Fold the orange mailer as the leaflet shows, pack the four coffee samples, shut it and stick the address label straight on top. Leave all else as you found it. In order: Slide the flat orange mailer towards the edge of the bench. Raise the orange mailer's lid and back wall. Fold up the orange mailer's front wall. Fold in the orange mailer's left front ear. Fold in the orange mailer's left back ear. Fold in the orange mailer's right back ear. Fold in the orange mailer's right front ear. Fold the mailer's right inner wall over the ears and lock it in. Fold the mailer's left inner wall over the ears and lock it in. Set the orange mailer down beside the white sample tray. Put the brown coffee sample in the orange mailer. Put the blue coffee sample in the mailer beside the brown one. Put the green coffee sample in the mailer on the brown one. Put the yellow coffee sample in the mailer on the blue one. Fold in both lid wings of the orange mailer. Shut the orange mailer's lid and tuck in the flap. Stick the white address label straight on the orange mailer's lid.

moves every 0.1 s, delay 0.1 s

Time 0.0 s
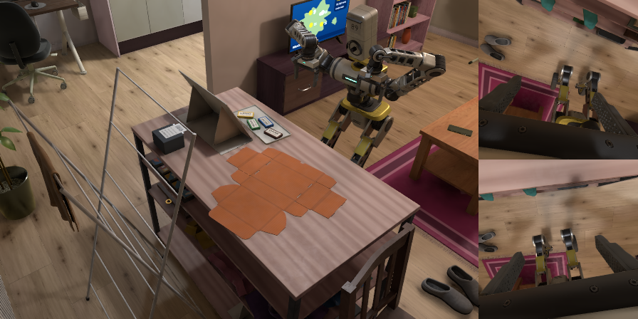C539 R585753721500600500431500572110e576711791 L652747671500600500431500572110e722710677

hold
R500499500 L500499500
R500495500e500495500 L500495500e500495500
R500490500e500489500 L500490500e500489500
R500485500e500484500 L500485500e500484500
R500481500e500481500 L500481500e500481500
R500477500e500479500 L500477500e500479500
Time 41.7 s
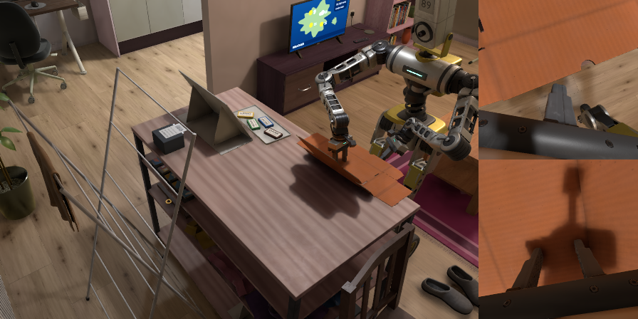C539 R615798610511599487422500438050e603737689 L666804623447585492493505600000e705736559

L485483487e498478492
L488486490
L488490492501497500500
L485481491504481495500
L481469487509465490500
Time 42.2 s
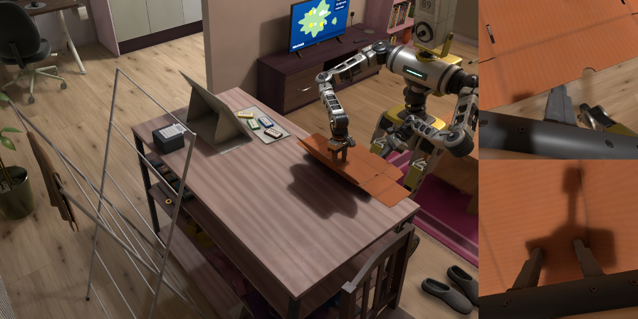C539 R614798610510599486422499438049e603737689 L663799620449586493491504600000e705730557

L478470485522466488500
L477477483533474490500
L475482480524485496500e531485483
L475488481509494500500e510487493
L476495482
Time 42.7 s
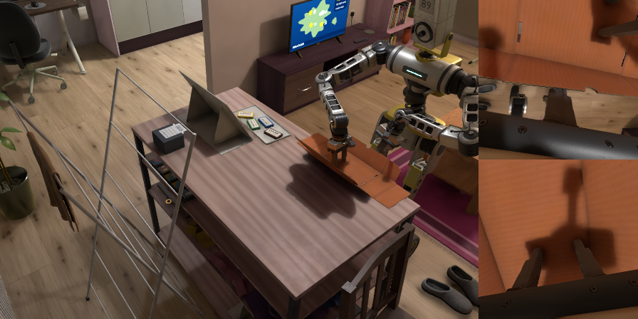C539 R614798610510598486422499438049e603737689 L652785612469595508444475579000e713723551

L478500483
L479504483
L480508484
L483513486
L486514489
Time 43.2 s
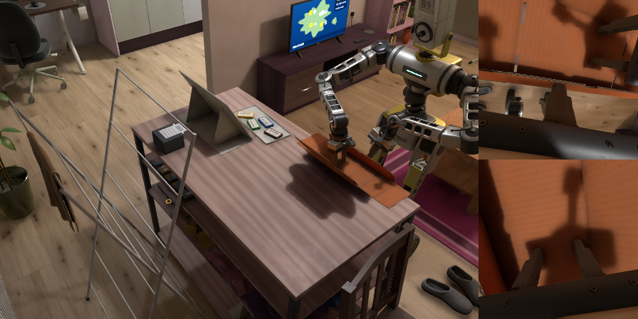C539 R614798610510598486422499438049e603737689 L643785605468595508444475579000e712722551

L492510493
L497505496
hold
hold
hold
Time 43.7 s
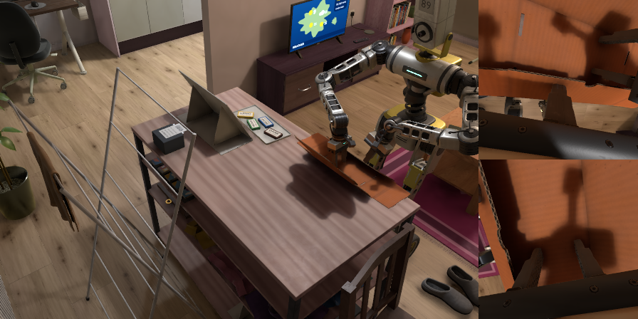C539 R614798610510598486422499438049e603737689 L640788603468594508444474579000e711724552

hold
L500502498
L508495505
L517488512
L523489518e504495497
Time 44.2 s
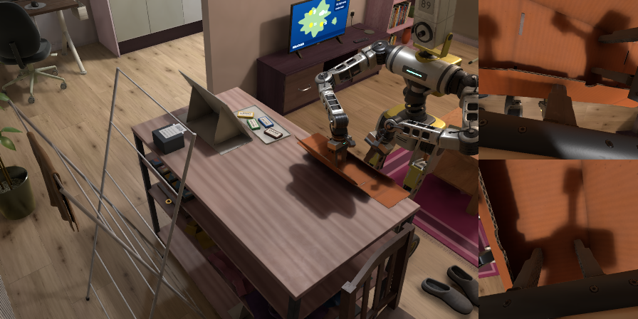C539 R614798610511598486422499438049e603737689 L641787604468594508444475579000e712724552

R503514502 L526496520e502497499
R503503502 L527506521e502506501
R503491504 L528513521501501500500
R504487511 L531510514504501502500
R504489518500500501540 L534504503507502505500
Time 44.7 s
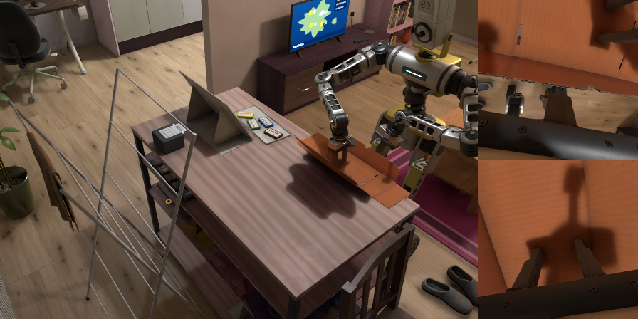C539 R615795611511598487422500437050e602736691 L657787615467594509445473579000e717726551

R506496517503500503540 L535504489510503507500
R508500510506500505540 L534507477513504507500
R506500504505501504521 L532508470512504508500
L528508468510502509500
L522508470508502508500
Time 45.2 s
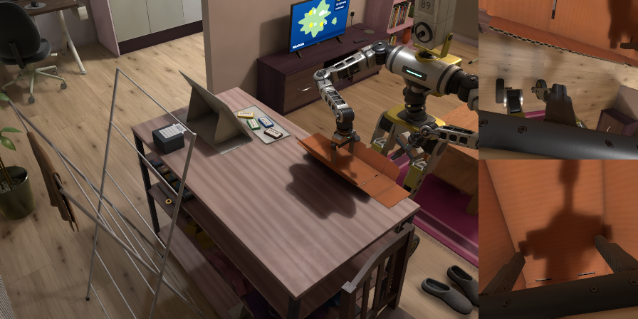C539 R618794617505600492422499438110e601735692 L674790607457586527453453575000e750722548

L516507472507502507500e535481510
R500501500 L511506473507502506500
L504505474507502506500
L499504477506502505500
L497502487503501503500
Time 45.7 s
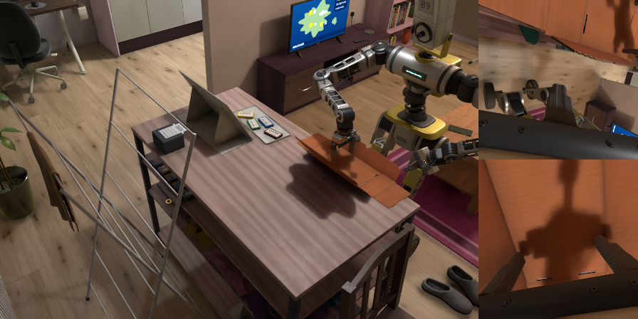C539 R618794617505600493421499438110e601735692 L682794591447574541463436568000e770714554

hold
hold
hold
L500500500
R500502500
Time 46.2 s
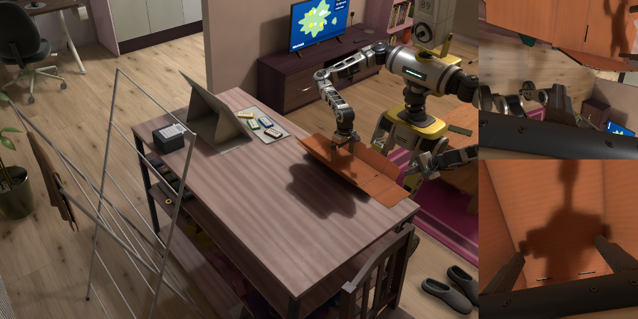C539 R618794617505600493421500438110e601735692 L681794589446573543464435567000e770714554

R499507498500503500500
R498512497500505500500 L497500498500501500500
R499517498 L483497491500503500500
R499518499 L470493485500505500500
R500513500 L467491482501503498500
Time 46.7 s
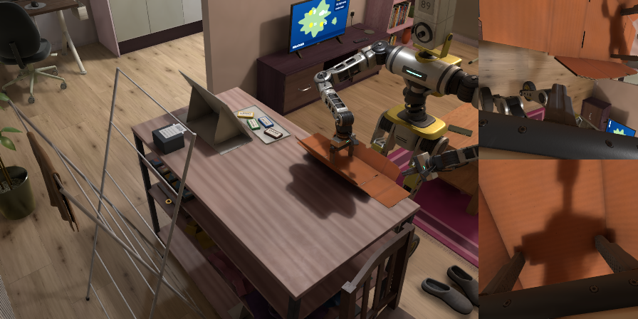C539 R617798616505600493419500442110e602737691 L674792585448573545468435568000e764715551

L469492482501501497500
R500513500 L469495487501500496500
R500513500500500500500 L468498492500499494500
L469499498498499492500e461496493
L470499503496499491500e458490494
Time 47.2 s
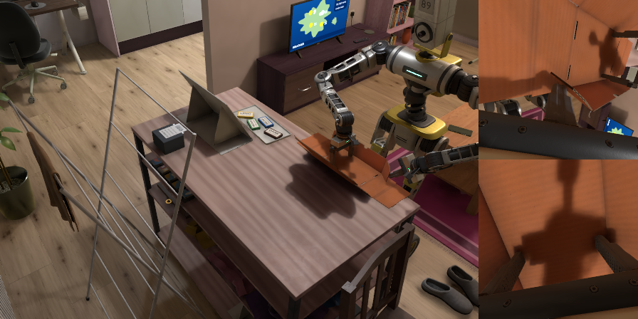C539 R617798616505600493419500442110e602737691 L660789580454576546463437568000e751716548

L472499509494498490500
L474499514494498489500
L479498519495499489500
L485499523497500489500
L491501526498500490500
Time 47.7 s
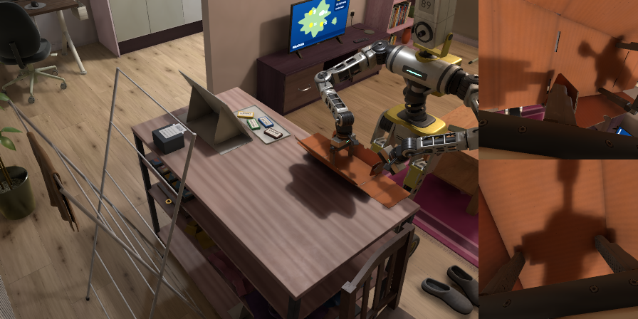C539 R617798616505600493419500442110e602737691 L647788588470588537450452573000e727710546

L496504528498500491500
L503508529498500492500e474494506
L507509526499500493500e480496506
L505506515e490499503
L500502500501500500500
